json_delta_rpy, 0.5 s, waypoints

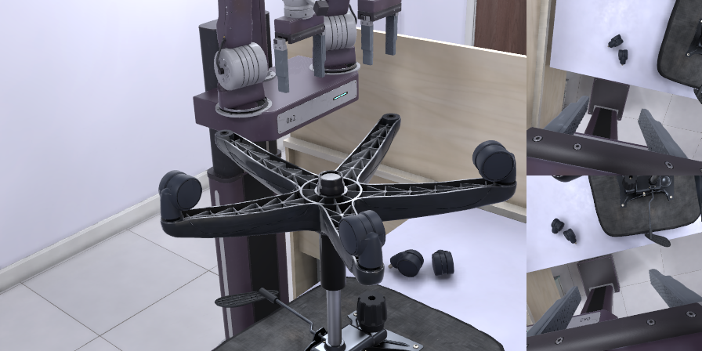R 319 -252 577, 0 0 -100, 0 -100 0, 110. L 347 2 570, -1 0 -100, -1 -100 0, 80. Camera 1377 -1449 1123, -64 63 -44, 73 68 -6

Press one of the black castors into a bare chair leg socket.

{"right": {"position": {"x": 1.0, "y": -0.2, "z": -0.4}}, "left": {"position": {"x": 70.3, "y": 11.3, "z": -171.1}, "rotation": {"roll": 3.0, "pitch": 4.7, "yaw": -16.9}, "grip": 0.53}}
